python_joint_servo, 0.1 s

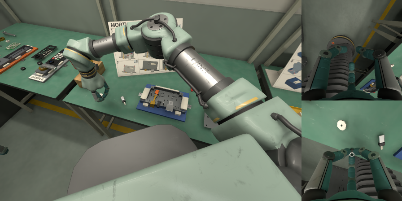R joints 97 -7 -108 70 -101 86 0, 500 119 70, -1 3 -100, -65 -76 -2, 10, tips 0 -12 147, 11 7 147, -12 7 146. L joints 110 89 -96 130 -125 126 16, 301 428 169, 0 0 -100, 94 33 0, 41, tips 0 21 147, 18 -11 147, -37 -22 146. Torso joints 318. Base. Camera 94 -16 541, 54 -17 -82, -29 -96 0
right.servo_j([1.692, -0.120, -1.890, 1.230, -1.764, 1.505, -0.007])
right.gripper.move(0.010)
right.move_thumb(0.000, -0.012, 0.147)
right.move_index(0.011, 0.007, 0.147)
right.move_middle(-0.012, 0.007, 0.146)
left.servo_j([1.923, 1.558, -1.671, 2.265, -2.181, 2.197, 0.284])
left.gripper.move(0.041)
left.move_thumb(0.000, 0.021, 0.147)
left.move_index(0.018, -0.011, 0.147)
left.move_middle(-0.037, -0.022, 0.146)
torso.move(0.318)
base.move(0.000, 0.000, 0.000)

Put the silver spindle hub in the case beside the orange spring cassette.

right.servo_j([1.716, 0.156, -1.874, 1.547, -1.786, 1.441, 0.109])
right.gripper.move(0.000)
right.move_thumb(0.000, -0.004, 0.143)
right.move_index(0.000, 0.001, 0.141)
right.move_middle(-0.002, 0.002, 0.141)
left.servo_j([1.923, 1.559, -1.671, 2.265, -2.182, 2.198, 0.283])
left.move_index(0.019, -0.011, 0.147)
